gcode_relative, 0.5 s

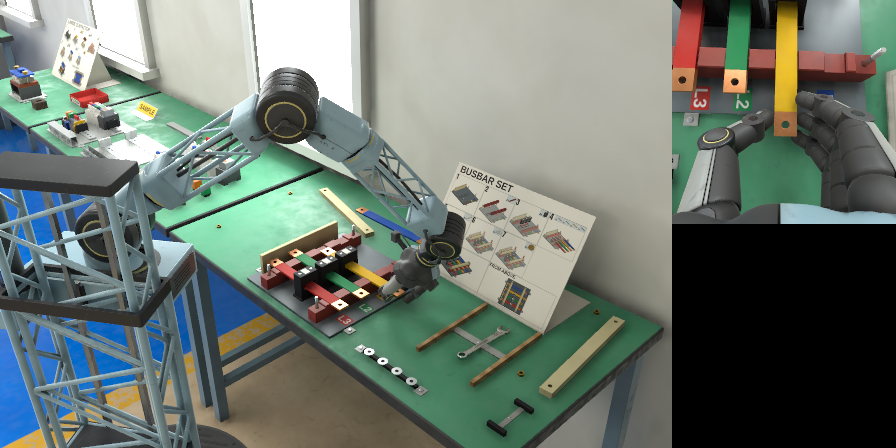R 304 -587 46, 33 45 -83, 80 -60 0, 29, tips 0 -26 176, 30 23 178, 0 27 179, -30 22 177. Base. Camera -1123 -823 1066, 84 23 -49, 24 -97 -4

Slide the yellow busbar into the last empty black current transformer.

G91 G1 X-1.8 Y-2.4 Z-0.3 A0.0 B0.0 C0.0 S34.0
M100 (thumb) 0.0 -1.2 0.0
M100 (index) 0.0 2.2 0.0
M100 (middle) 0.0 -0.8 0.0
M100 (ring) 0.0 2.2 1.0
